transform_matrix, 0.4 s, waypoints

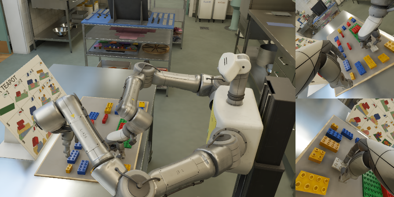R 523 165 876, 0 0 -100, 100 -8 0, 5, tips 17 35 122, 18 66 123, 7 47 72, -11 44 64. L 648 280 1006, 0 0 -100, -7 100 0, 45, tips 12 -9 134, 16 -92 136, 7 -47 80, -11 -44 71. Base. Camera 242 1046 1702, 14 -85 -50, -98 -18 3
right matrix: 0.083 0.997 -0.003 0.523 0.997 -0.083 0.003 0.165 0.003 -0.004 -1.000 0.876; gripper: 0.005; thumb: 0.017 0.035 0.122; index: 0.018 0.066 0.123; middle: 0.007 0.047 0.072; ring: -0.011 0.044 0.064
left matrix: -0.998 -0.070 -0.002 0.648 -0.070 0.998 -0.002 0.280 0.002 -0.002 -1.000 1.006; gripper: 0.045; thumb: 0.012 -0.009 0.134; index: 0.016 -0.092 0.136; middle: 0.007 -0.047 0.080; ring: -0.011 -0.044 0.071
base: 0.000 0.000 0.000

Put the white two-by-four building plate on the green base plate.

right matrix: 0.511 0.859 0.002 0.522 0.859 -0.511 -0.007 0.133 -0.005 0.005 -1.000 0.887; gripper: 0.000; thumb: 0.017 0.042 0.120; index: 0.020 0.059 0.121; middle: 0.007 0.048 0.069; ring: -0.011 0.045 0.062
left matrix: -0.998 -0.070 -0.002 0.648 -0.070 0.998 -0.003 0.280 0.002 -0.003 -1.000 1.006; index: 0.016 -0.093 0.136; middle: 0.006 -0.047 0.080
